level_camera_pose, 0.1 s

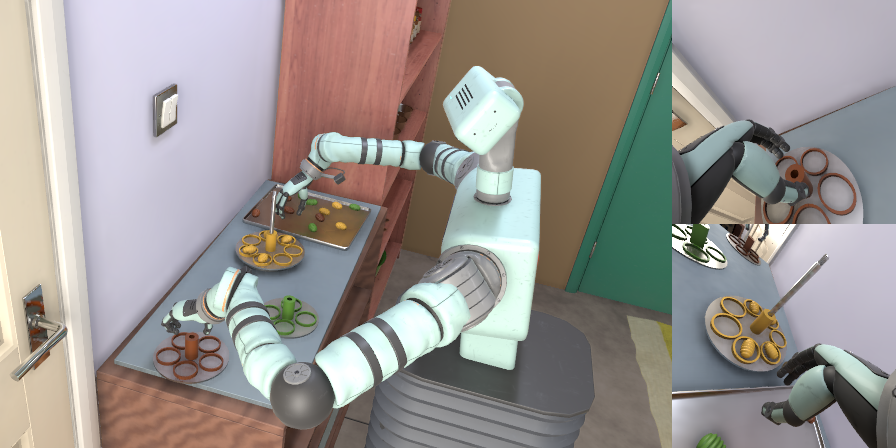R -16 874 1543, -1 100 1, -88 -1 -48, 35, tips 13 16 104, 18 64 105, 3 63 105. L -183 862 1024, 3 93 36, 100 0 -6, 45, tips 13 -10 104, 18 -68 106, 4 -68 105. Base. Camera 948, 6 50 86, 99 -12 0
R496719636499600501412499452035t500500500i500500500m500500500 L454716506503593536600500494045t500500500i500500500m500500500 B500500500

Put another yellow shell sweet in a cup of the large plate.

R503719645497600503421499439036 Li500499499
